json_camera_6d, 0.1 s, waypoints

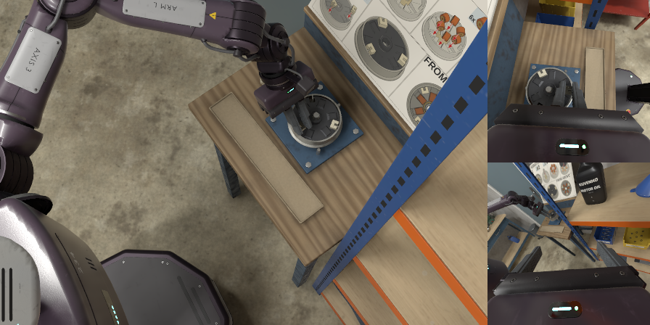R 149 429 886, 16 -68 72, 83 49 27, 110. L 115 -74 1266, 37 67 65, -81 57 -13, 12. Base. Camera 1291, -4 -28 -96
{"right": {"position": [0.149, 0.429, 0.886], "rotation": [0.532, -0.552, -0.642, 0.831, 0.486, 0.271], "gripper": 0.110}, "left": {"position": [0.115, -0.074, 1.266], "rotation": [0.459, 0.475, -0.751, -0.809, 0.574, -0.131], "gripper": 0.012}, "base": [0.000, 0.000, 0.000]}

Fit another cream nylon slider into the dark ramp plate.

{"right": {"position": [0.150, 0.429, 0.886], "rotation": [0.531, -0.553, -0.642, 0.831, 0.486, 0.270], "gripper": 0.110}, "left": {"position": [0.115, -0.072, 1.275], "rotation": [0.469, 0.467, -0.750, -0.799, 0.586, -0.134], "gripper": 0.006}, "base": [0.000, 0.000, 0.000]}
